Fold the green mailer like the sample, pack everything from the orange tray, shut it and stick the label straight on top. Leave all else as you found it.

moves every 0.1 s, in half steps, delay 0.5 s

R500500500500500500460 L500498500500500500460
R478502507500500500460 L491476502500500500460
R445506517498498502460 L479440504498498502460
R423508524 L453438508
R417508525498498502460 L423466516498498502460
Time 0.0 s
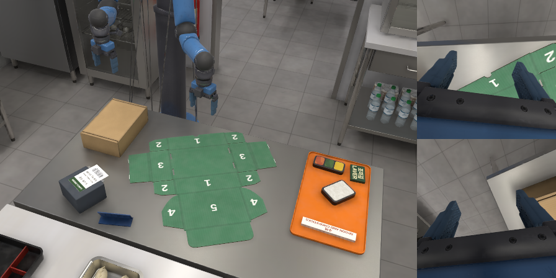C540 R392733638500600500584500446094e384697715 L500754595500600500584500446094e479703672

R417508525498498502460 L404488520498498502460
R419508523498498502460 L400498519498498502460
R421510524498498502460 L402500517500498502460
R421510524498498502467 L402502517500498502500
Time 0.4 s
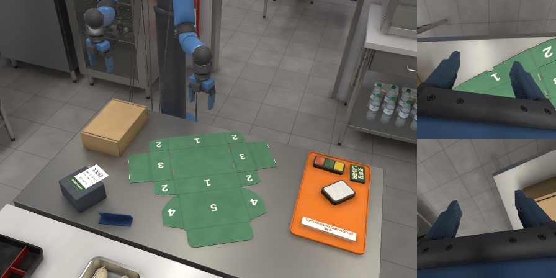C540 R382734641499600499584500447076e381699719 L495745596499600499585500447070e477704672

R421508524497498503500 L402500517497498503500
R419508523 L402500519497498503500
R419510525500498502500 L402500519498498502500
R421510524498496502500 L402500517498498502500
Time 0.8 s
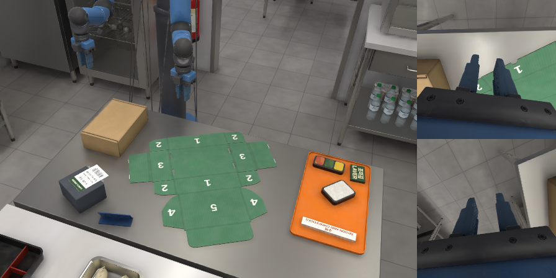C540 R361737648499600497585499448011e375702724 L471743601499600497585499448005e472706679

R419508523 L400500517497498503500
R419508523497498503500 L402500517497498503500
R422508522 L402498517
R421508524498498502500 L402498517499498504500
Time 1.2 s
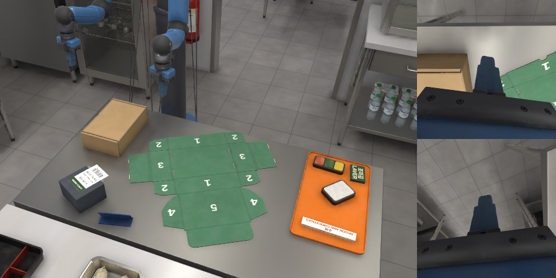C540 R346738653498600495586500449000e371703728 L452743605498600495586499449000e468706683

R419508523498498502500 L402500517497496503500
R419508523497498503500 L402500517
R421508524 L400500519498498502500
R421508524498498502500 L402500517
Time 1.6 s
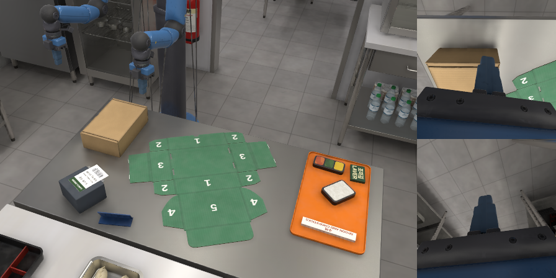C540 R328740658497600493587500451000e366703730 L430743609497600493587499451000e464706683

R441506518 L430498513500498502500
R476502509 L468498505
L496500501500500502500
R504498499
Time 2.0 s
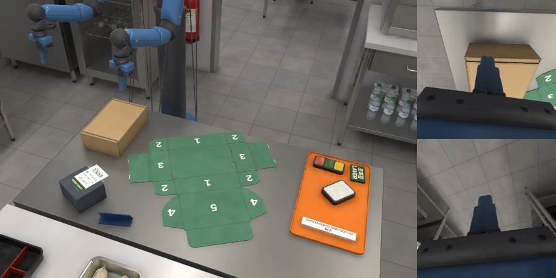C540 R310742664496600491588500452000e360701731 L408743613496600491588499453000e457705680

hold
hold
hold
B502503503
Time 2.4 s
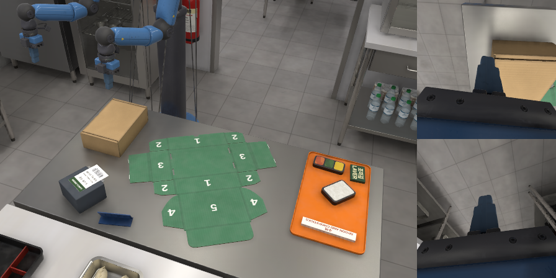C540 R302743666496599491588499453000e357701730 L398743615496599491589499453000e453704678

B506507507
R502498498 B510512512
B513517517
B516522522
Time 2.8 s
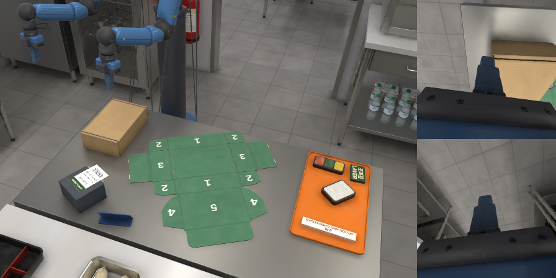C540 R303743666495599491588500453000e357701730 L398743615495599491588500453000e453704678

B520527526
B523530530
B525533534
B526537537
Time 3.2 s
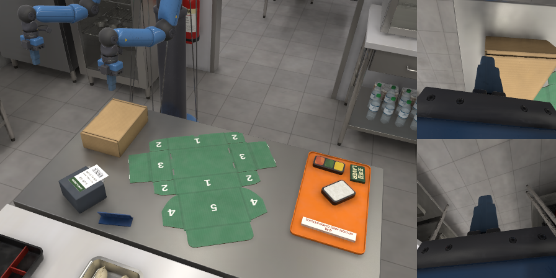C540 R308743653496599490590499457000e360701722 L406743607496599490590499457000e457704673

B528540539
B530542541
B532544544
B533545546
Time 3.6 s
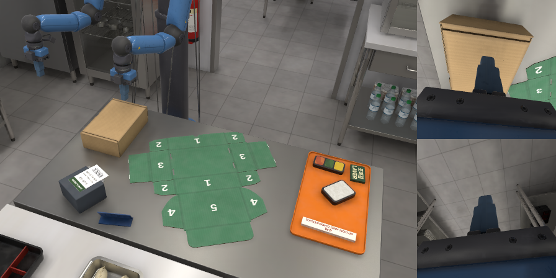C540 R322743629497599490594499465000e368701699 L423743591497599490594500465000e470704660

B533546546
B533546546
B533546546
B533545545
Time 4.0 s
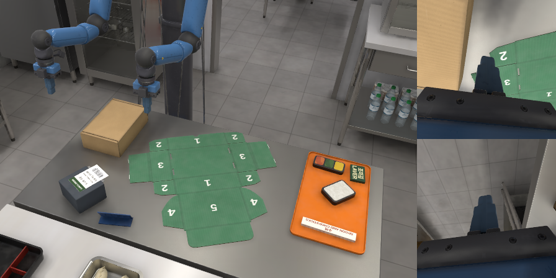C540 R347743594498599490597499477000e383701670 L452743569498599490597500477000e489704644

B532544543
B530542542
L500498502 B528540540
B527537537
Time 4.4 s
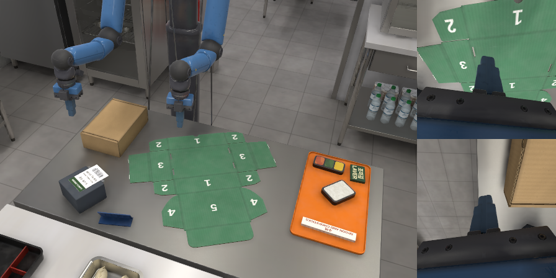C540 R379743559500599490600500491000e404701640 L487743550499599490600500491000e513704629

B525533533
B522529530
B519526526
B516522522
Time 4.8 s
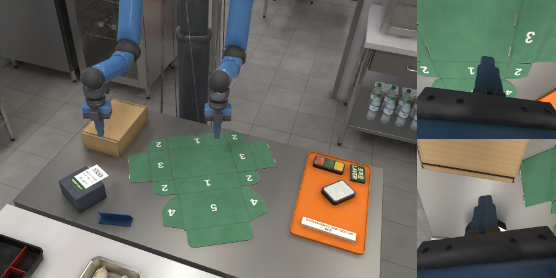C540 R413743532501599490600500504000e427701615 L521743536501599490600500505000e536704619

B513517517
B510512513
B506507508
hold
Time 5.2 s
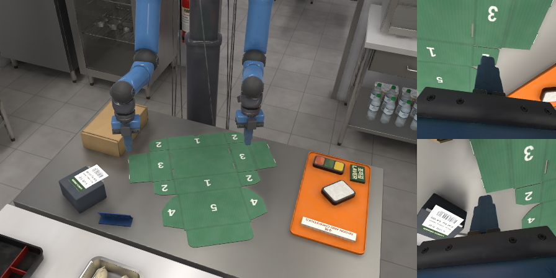C540 R442743513502599490599500514000e446701599 L549743529502599490599500515000e554704613

hold
hold
hold
hold
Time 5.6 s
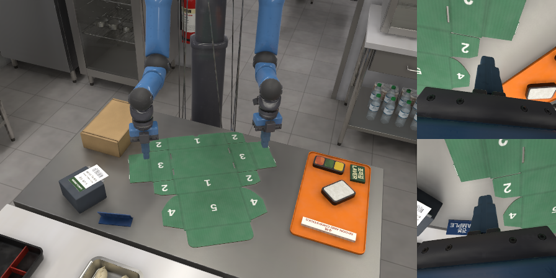C540 R452743508502599490598500518000e454701593 L559743528502599490598500518000e562704611

hold
hold
hold
hold
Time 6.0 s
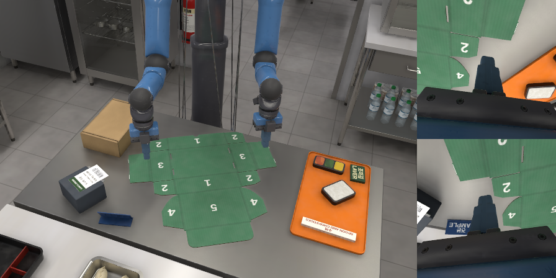C540 R451743509502599490598499518000e454701593 L558743528502599490598500518000e562704611

hold
R504528482 L503528484
R508558465 L508560465
R509572459 L509572461
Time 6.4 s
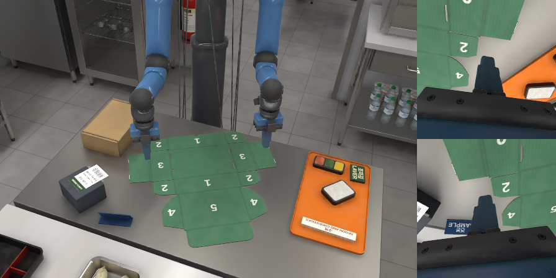C540 R452743508502599490598500518000e454701593 L558743528502599490598500518000e562704611

R508574463 L507572467
R505576479 L503574478
R502570492498498502500 L500570492
R502542500 L500542500
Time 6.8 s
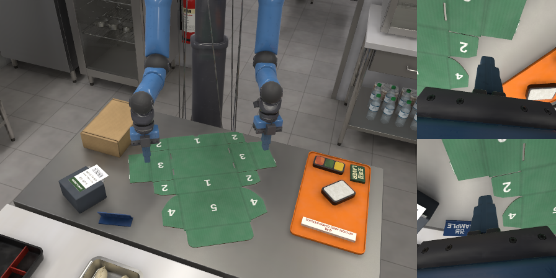C540 R452751504502599490598499518000e454699590 L559752523502599490598500518000e562703609

R502512502
hold
hold
R497522497 L496522499
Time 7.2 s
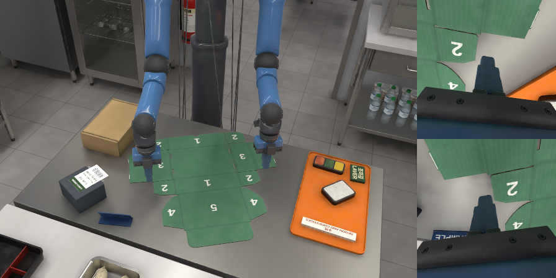C540 R453766499502600490598500518000e455697585 L560766519502600490598500518000e562701605

R493540494500500498500 L494542499
R495532497 L497534497
R500516500 L496516499500498502500
R512506503 L488506499
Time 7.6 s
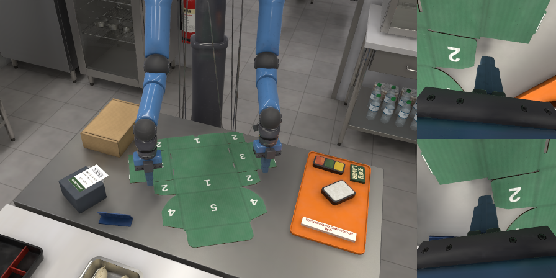C540 R453768499502599489598500518000e455697585 L560768519502599490598500518000e562701605

R520504504 L480506498500500500500
R518498504 L480498496
R508488500 L486488497
R510472500 L487472495
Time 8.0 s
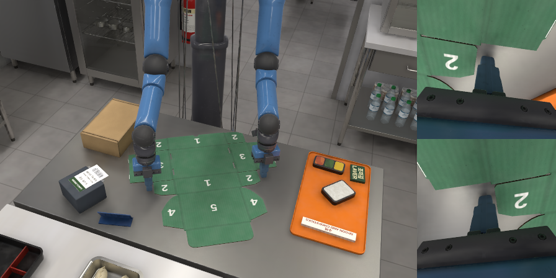C540 R452774499502599490598500518000e454695582 L559774519502599490598500519000e562701603

R515460505 L482460496
R526454510 L474452496
R526460510 L474456496
R494488501 L505484503
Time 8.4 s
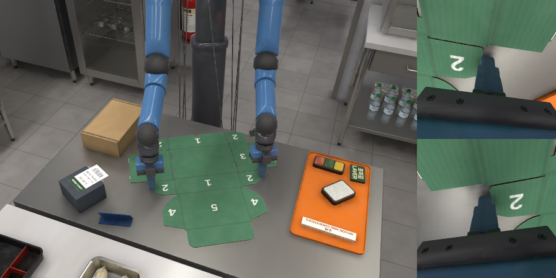C540 R454772499501599490598500518000e455696583 L557772518503599490598499519000e561701603

R459522493503500497500 L541518509499500504500
R461546490503500488500 L540546507497500514500
R486558497505500479500 L514560503495500521500
R511538505503500484500 L488540497497500516500
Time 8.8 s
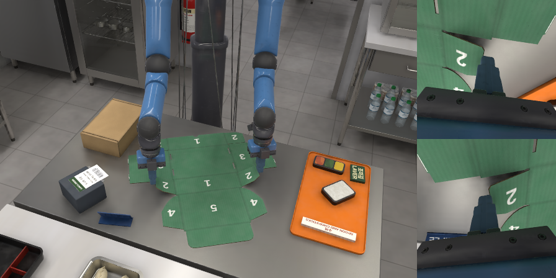C540 R457763500502599489598501518000e456697586 L554763518503599490598499519000e560701603

R527508506499500494500 L473508494498500508500
R529486506501500486500 L469486493497500514500
R523470505505500477500 L477470495495500523500
R529462506505500477500 L471460494495500523500
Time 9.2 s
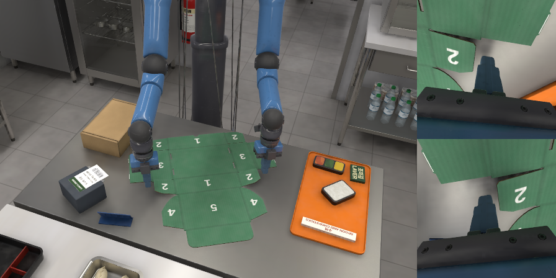C540 R451772499510599492598491518000e452695581 L560772519494599488598508519000e564702605

R539460509504500482500 L461458491496500518500
R555462512 L445460490
R566468515503500497500 L434466485
R567476513 L432476485
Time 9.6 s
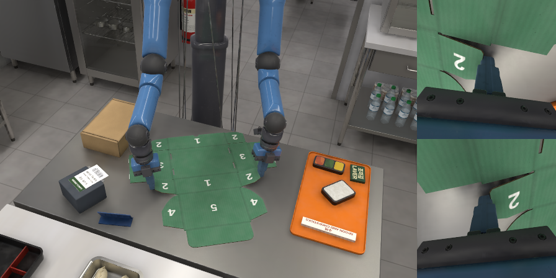C540 R456770500521598493596480518000e452694581 L555770518483597486596520518000e564702605

R566488515 L434488485
R563504514 L437504488
R561516513 L441516489
R555530512 L447528490
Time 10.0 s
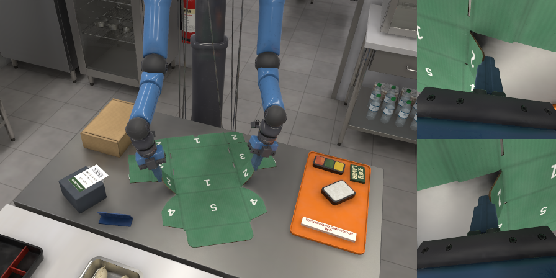C540 R467761502529596495595473518000e454696584 L544762516475596485595527518000e562701605

R547540510 L455538490
R535542508500500500500 L465542492500500500500
R523540505498500502500 L476540497500500498500
R512526503 L486524499
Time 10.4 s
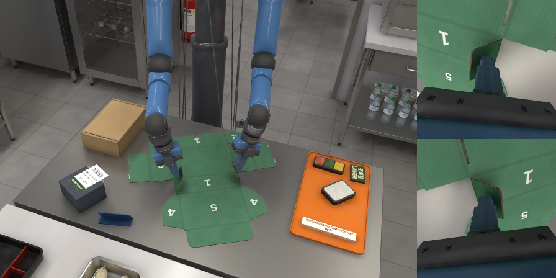C540 R481762504529596495595473517000e459698586 L530762513475596485595527518000e557700601

hold
R504508501502500500500
R504502501 L498502500
R500468500 L500468500500500500500
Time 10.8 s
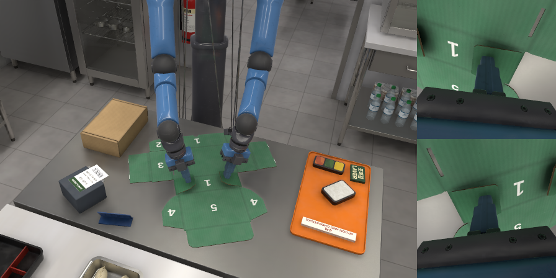C540 R489771506528596494595474518000e462697586 L522771512477596485595526518000e554697597

R494428501500500500500 L505428503500500498500
R480410506496500507500 L515410514502500492500
R468416517497500514500 L525416528503500486500
R449440536496500518500 L534442552503500484500
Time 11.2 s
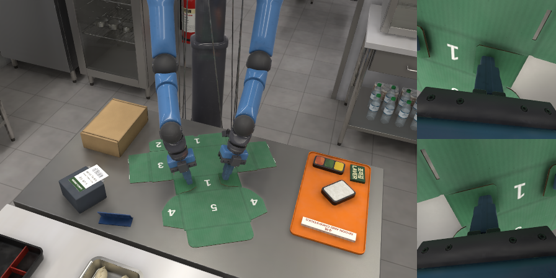C540 R489770506527596495595474518000e462697586 L522770512477596485595526518000e554697596

R436470551496500518500 L540472572504500482500
R431502561498500518500 L539502582504500482500
R435526562498500518500 L537526584504500482500
R444550551499500516500 L533550573504500482500
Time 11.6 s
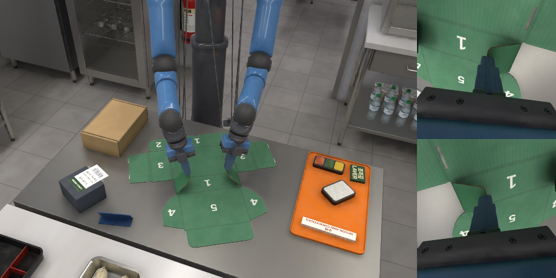C540 R484753508520598493597481518000e462699590 L526753516484598486597519518000e554699600

R455568539497500514500 L527568555505500487500
R466580525 L521580535504500493500
R477582513499500504500 L516582520
R489552504 L508552508
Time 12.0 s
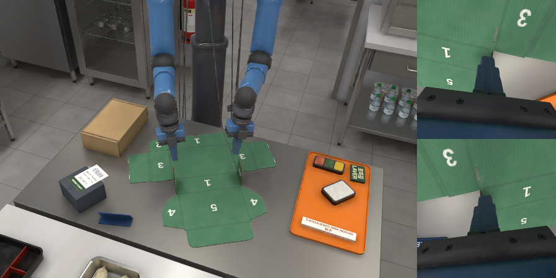C540 R472753520509599491598493518000e459705604 L533754531495599488598507518000e557705615

R498516502 L502516502
hold
hold
R500498500
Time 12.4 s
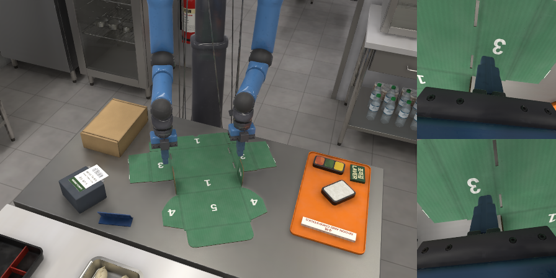C540 R464772526502599490598500518000e457706612 L538772540501600490598500518000e559706622

hold
R500504498 L500504498
R500512500 L500512498
R512512501 L512512501
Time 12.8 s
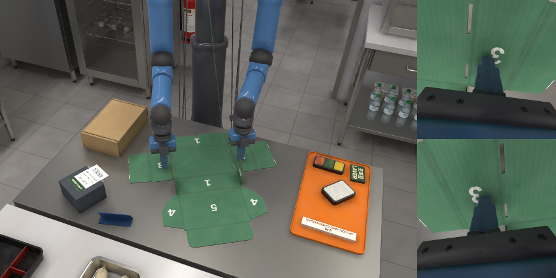C540 R464772526502599490598500518000e457706612 L538772540501599490598501518000e559706623

R532508503 L532510503
R548510504 L550510505
R556510506 L556510506
R546510506 L546510504
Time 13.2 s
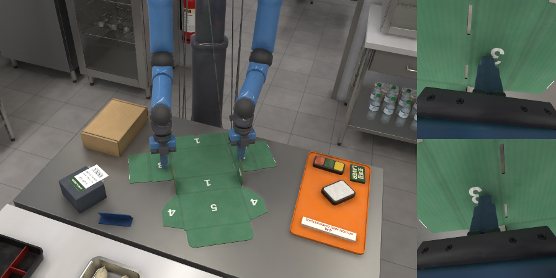C540 R464773526502599489598500518000e457706612 L538773540501599490598501518000e559706622

R526510504 L526510504500500498500
R512498503 L512500503
R506480501 L506480501
R489470514 L504470517
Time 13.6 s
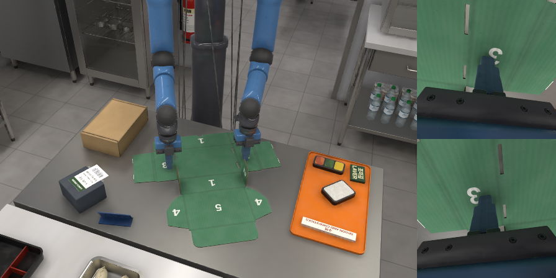C540 R473773527501599489598501518000e459706611 L547773541501599490598501518000e561707624

R462478543 L509478551
R446488562 L514488577
R442492567 L517492583
R442494567 L517492583
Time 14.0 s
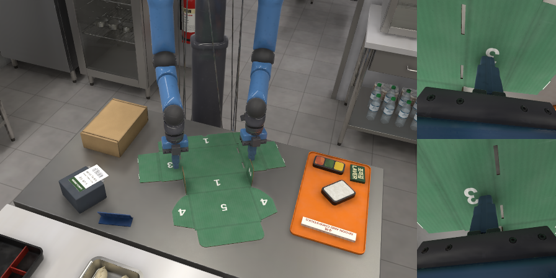C540 R475770527502599489598500519000e460706611 L550770541501599490598501519000e562707626

R443494563 L517494580
R446498560 L516498575
R448502560 L517502573500498498500
R459504546 L512504556
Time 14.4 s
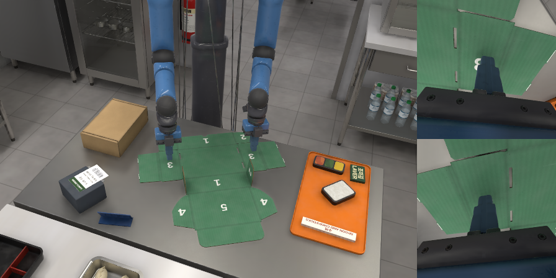C540 R463768540502599489598500519000e457708624 L553768557502599489598500518000e564708640

R481502520 L505502526
R497500503 L501500504
R500500498502500500500
R500502498
